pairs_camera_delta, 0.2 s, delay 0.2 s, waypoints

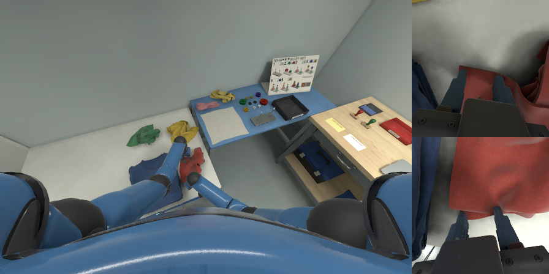R -94 307 910, -15 40 91, 72 -58 37, 44. L -154 151 1013, 0 54 84, 100 -1 0, 44. Base. Head 0 57. Camera 1756, 0 -54 -84

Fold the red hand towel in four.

R: position x=+0 y=+2 z=+3 rotation rx=-0.4 ry=+0.4 rz=+0.2 | L: position x=+0 y=+2 z=+4 rotation rx=+0.0 ry=+0.3 rz=+0.4 | base forward=+0 left=+0 turn_left=+0.0 | head pan=+0.2 tilt=+0.0
